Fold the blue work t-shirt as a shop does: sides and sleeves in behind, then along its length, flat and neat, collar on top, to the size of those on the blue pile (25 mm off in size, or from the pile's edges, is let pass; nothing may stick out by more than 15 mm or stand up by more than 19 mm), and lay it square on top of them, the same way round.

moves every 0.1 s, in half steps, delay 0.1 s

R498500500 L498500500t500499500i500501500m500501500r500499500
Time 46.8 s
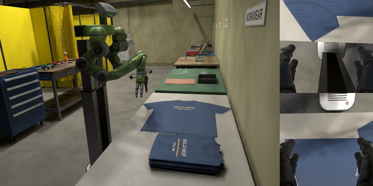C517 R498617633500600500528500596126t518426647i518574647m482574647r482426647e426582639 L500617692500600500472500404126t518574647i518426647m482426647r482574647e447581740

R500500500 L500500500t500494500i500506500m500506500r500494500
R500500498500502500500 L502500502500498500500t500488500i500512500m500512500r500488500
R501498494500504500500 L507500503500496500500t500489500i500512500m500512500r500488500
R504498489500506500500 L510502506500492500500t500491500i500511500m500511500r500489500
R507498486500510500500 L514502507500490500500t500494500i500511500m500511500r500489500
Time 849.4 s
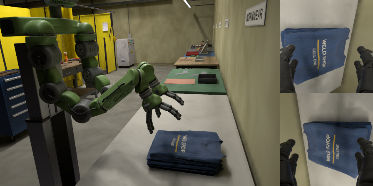C517 R525607474549587488416550521126t519426646i518574646m482575647r482426647e427594488 L537607521549586488584450479126t518574647i518426646m482426646r482574646e449593565

R508462498503500516500 L508462500505500515500
R508464498503500516500 L508464498505500515500
R507466496503500516500 L508468498503500516500
R507470496503500516500 L506470501503500516500
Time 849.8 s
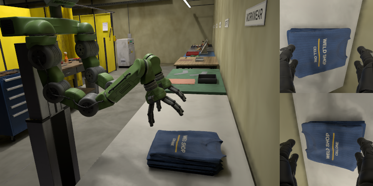C517 R526600473539592491411540523126t519426646i518574646m482575647r482426647e437585487 L539600521539592491589460477126t518574647i518426646m482426646r482574646e458584561

R508472498503500514500 L506472501503500514500
R506474499503500512500 L506474501503500512500
R506476499502500510500 L504478501502500510500
R504480499502500508500 L502480502502500508500
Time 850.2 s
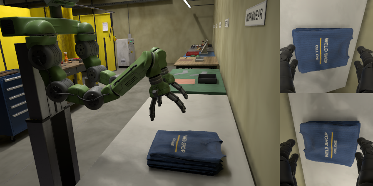C517 R528595473529595493408530524126t519426646i518574646m482575647r482426647e444576485 L541595521529595493592470477126t518574647i518426646m482426646r482574646e464576559

R502484500501500506500 L502484500501500506500
R502488500501500506500 L502486500501500506500
R502492500 L500490500
R500494500500500502500 L500494502500500502500
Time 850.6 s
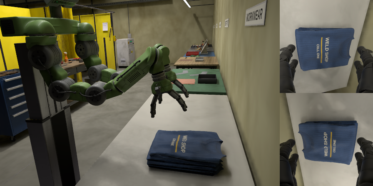C517 R529592472524597494406525524126t519426646i518574646m482575647r482426647e447571485 L541592520525597494594474476126t518574647i518426646m482426646r482574646e467571557

hold
hold
L496498501
hold
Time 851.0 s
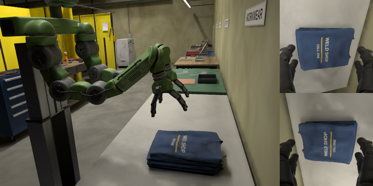C517 R529591472524597494406525524126t519426646i518574646m482575647r482426647e448570485 L542592521524597494594475476126t518574647i518426646m482426646r482574646e468570557

hold
hold
hold
hold
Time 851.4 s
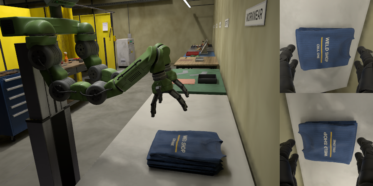C517 R529591472524597494406525524126t519426646i518574646m482575647r482426647e448570485 L542592520524597494594475476126t518574647i518426646m482426646r482574646e468570557

hold
hold
hold
hold
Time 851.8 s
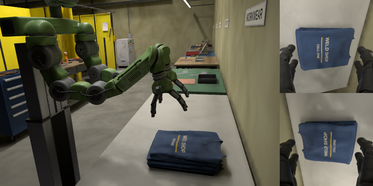C517 R529591472524597494406525524126t519426646i518574646m482575647r482426647e448570485 L542592520524597494594475476126t518574647i518426646m482426646r482574646e468570557

done
